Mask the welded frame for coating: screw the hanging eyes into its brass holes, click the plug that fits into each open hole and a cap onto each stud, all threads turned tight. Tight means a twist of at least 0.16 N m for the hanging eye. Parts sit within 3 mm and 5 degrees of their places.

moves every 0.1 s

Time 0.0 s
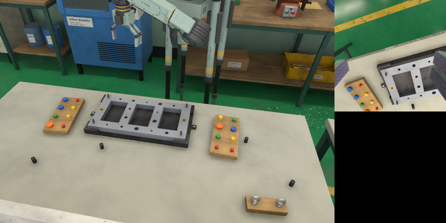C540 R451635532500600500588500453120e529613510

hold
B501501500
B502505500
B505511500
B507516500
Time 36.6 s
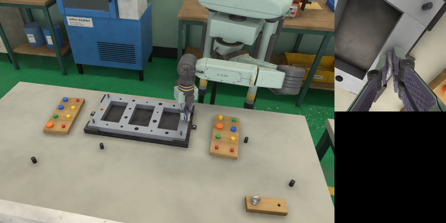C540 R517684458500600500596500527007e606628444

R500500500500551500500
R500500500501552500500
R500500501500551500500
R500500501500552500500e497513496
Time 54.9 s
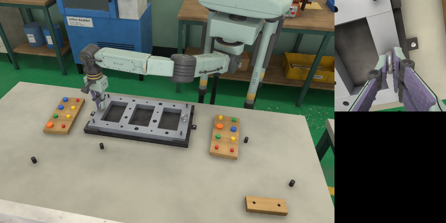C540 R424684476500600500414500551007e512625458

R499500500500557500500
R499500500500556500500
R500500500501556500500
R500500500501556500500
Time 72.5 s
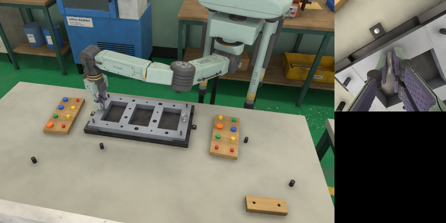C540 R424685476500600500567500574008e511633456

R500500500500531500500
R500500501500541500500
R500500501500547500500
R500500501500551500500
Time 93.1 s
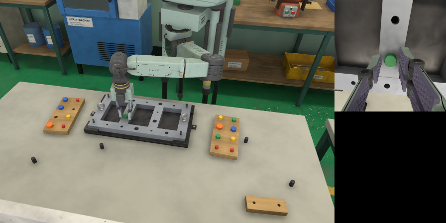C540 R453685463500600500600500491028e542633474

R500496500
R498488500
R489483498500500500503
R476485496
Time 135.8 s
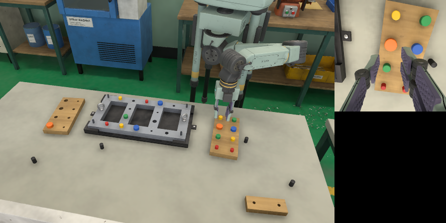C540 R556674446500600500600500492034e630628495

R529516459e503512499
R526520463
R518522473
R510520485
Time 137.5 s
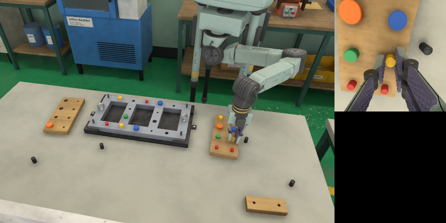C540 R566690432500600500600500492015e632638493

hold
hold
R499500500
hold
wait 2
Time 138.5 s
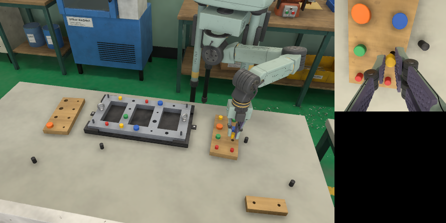C540 R564684432500600500600500492015e630634492

R461476516
R453481520
R448486522
R448490521
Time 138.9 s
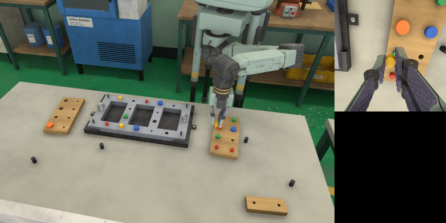C540 R545674441500600500600500492015e622627485

R447492521e469483478
R447494522
R448495522
R448496522
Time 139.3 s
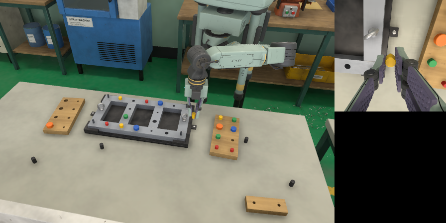C540 R525671448500600500600500492015e608620476

R448497521e459498476
R447498521e455505474
R447500521e454502478
R447500522
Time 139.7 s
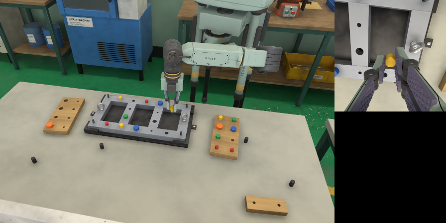C540 R500670459500600500600500492015e589619466

R448501522
R447502522e448503487
R448504521e446512487
R447506522e446510491
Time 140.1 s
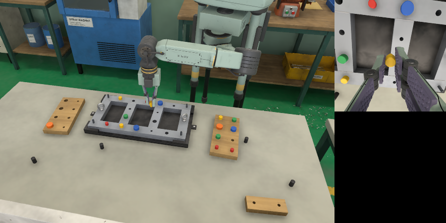C540 R478671468500600500600500492015e567620460

R448508522
R452510520
R463513515
R475515510
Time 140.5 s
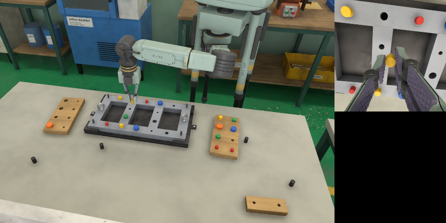C540 R458675476501600500600499492015e547622460

R488511504
hold
hold
hold
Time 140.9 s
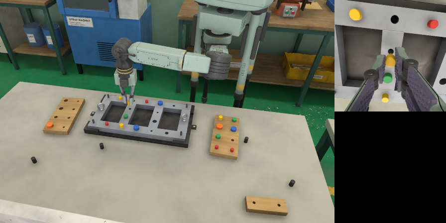C540 R455677477500600500600500492015e544623460

R500507500
R500514501
R500517501
R501515500
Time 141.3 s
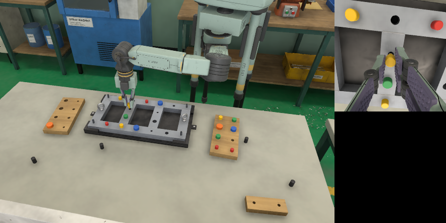C540 R455681477500600500600500492015e544625459

R500511500
R500509500
R500508500
R500509500
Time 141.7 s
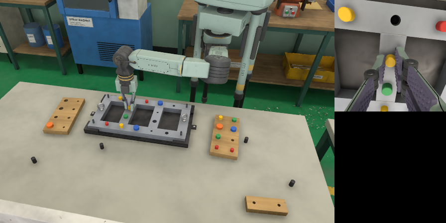C540 R455686477500600500600500492015e544627458

R500512500
R500514500
R500515500
R500514500
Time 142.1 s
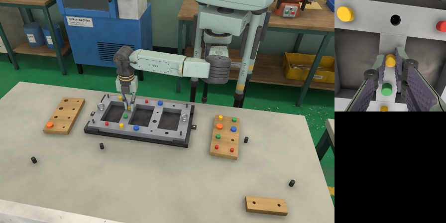C540 R455686477499600499600501492015e544627458

hold
hold
R500505500
R500499500
R500498500
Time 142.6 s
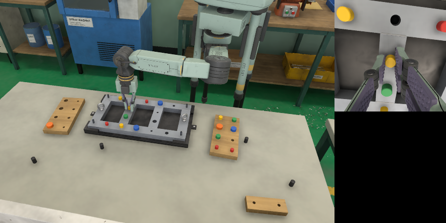C540 R455686477500600500600500492015e544627458

hold
hold
R500498500500500500510
R500498500500500500509
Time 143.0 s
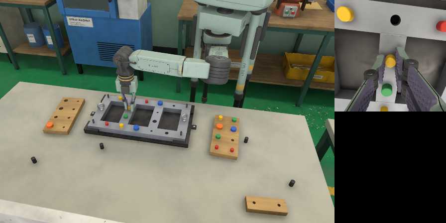C540 R455686477499600500600501492017e544627458

R500498500
hold
R501495500500500499512
R502487500
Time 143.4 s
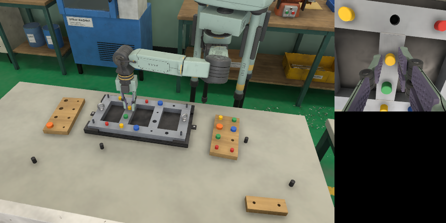C540 R456684477500600500600500492028e544626459

R512482499500500500500
R528483496
R543486493
R550490492
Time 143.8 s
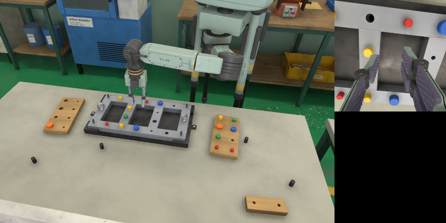C540 R466678476500600500600500492036e555623459

R554493492
R556494492
R556495493
R555496493
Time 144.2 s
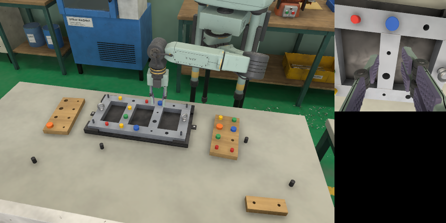C540 R491675472499600499600501492036e578623461

R556498492
R556499492
R557499492
R556499492
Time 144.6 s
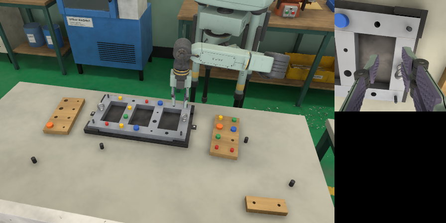C540 R515674469499600500600501492036e601628468

R557500492e552510532
R555502492e550498541
R556503492e546499544
R557503492e543499548
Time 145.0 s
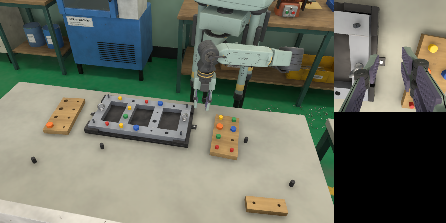C540 R538675466499600500600501492036e623630484

R556504492e539499550
R556506492e534507547
R555509492e529506547
R553513492e524502547
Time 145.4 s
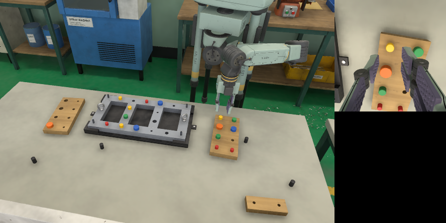C540 R561678463499600500600501492036e637632505

R545515494e517505538
R530517496e511510523
R515515497e506510510
R506507499
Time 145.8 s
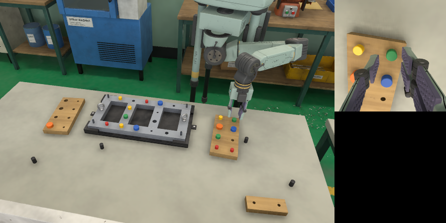C540 R572684461499600500600501492036e643635516

hold
hold
R499500500
hold
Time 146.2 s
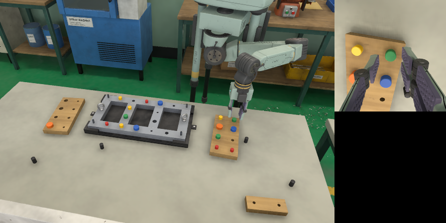C540 R573684461500600500600500492036e643636516

R500502500
R500510500
R500517500500500500464
R500515499
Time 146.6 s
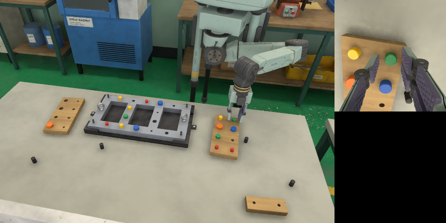C540 R573688461500600500600500492036e643638516

R500507500
R500502500
hold
hold
